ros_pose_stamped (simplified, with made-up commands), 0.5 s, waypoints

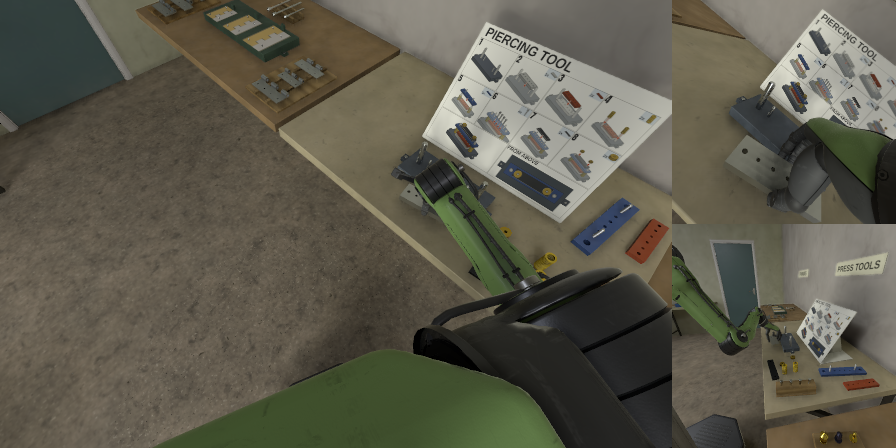R 439 -412 52, 0 0 -100, 51 -86 0, 42, tips 15 14 124, 23 71 125, 5 71 125, -10 42 56. Base. Camera 113 -26 693, 48 -19 -86, -37 -93 0
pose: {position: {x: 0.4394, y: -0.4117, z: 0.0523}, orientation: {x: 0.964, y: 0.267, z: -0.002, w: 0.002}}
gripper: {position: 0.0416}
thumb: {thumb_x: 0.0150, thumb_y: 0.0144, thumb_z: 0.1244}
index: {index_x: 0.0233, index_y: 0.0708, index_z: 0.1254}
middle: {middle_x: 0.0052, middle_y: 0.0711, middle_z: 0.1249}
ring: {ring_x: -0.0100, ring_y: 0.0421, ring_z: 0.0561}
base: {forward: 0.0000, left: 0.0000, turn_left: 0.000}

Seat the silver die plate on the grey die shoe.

pose: {position: {x: 0.4420, y: -0.4139, z: 0.1081}, orientation: {x: 0.965, y: 0.263, z: 0.000, w: 0.000}}
gripper: {position: 0.0267}
thumb: {thumb_x: 0.0188, thumb_y: 0.0550, thumb_z: 0.1113}
index: {index_x: 0.0212, index_y: 0.0488, index_z: 0.1184}
middle: {middle_x: 0.0050, middle_y: 0.0512, middle_z: 0.1169}
ring: {ring_x: -0.0100, ring_y: 0.0414, ring_z: 0.0565}
